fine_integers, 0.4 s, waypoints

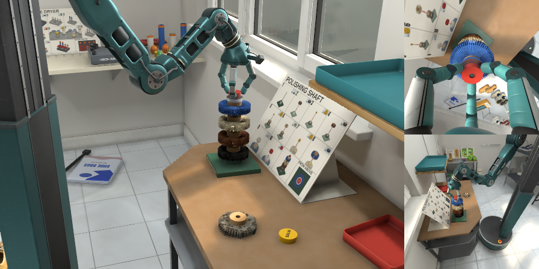R 444 313 267, 0 0 -100, -89 -45 0, 37, tips 0 -27 151, 24 14 151, -23 13 151. Base. Camera 578 -1120 749, -15 90 -40, 99 16 0
44370,31304,26667,-26740,16455,56,3721,0,-2673,15095,2398,1384,15146,-2278,1315,15136,0,0,0

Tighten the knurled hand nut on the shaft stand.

44282,31207,26667,-26744,16469,56,3624,0,-2628,15091,2340,1393,15133,-2209,1318,15119,-1,0,1
